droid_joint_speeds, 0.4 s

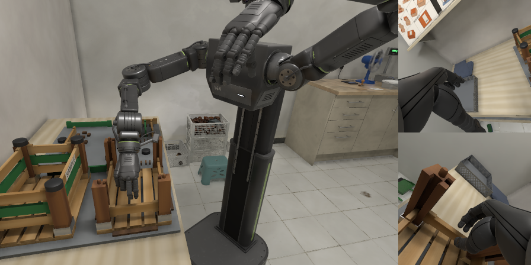R joints 73 20 -94 79 70 -39 8, 567 41 122, 2 3 -100, 56 83 4, 16, tips 12 25 104, 20 54 105, 6 54 105, -8 34 53, -18 34 46. L joints -13 127 34 108 107 -63 39, 491 290 499, 0 0 -100, -100 0 0, 81, tips 13 10 103, 18 -89 104, 3 -90 105, -11 -90 102, -24 -88 86. Torso joints 837. Base. Camera 813 531 570, -64 -64 -42, -72 69 7

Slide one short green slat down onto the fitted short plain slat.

[0.07, 0.73, 0.05, 0.93, -0.53, -0.32, 0.88, 0.79, 0.000, 0.000, 0.000, 0.000, 0.000, 0.000, 0.000, 0.000, 0.000, 0.000, 0.000, 0.004, 0.000, 0.000, 0.003, 0.00, 0.00, 0.00, -0.01, 0.00, 0.00, -0.01, 0.00, 0.000, 0.000, 0.000, 0.000, 0.000, 0.000, 0.000, 0.000, 0.000, 0.000, 0.000, 0.000, 0.000, 0.000, 0.000, -0.001, 0.000, 0.000, 0.000]
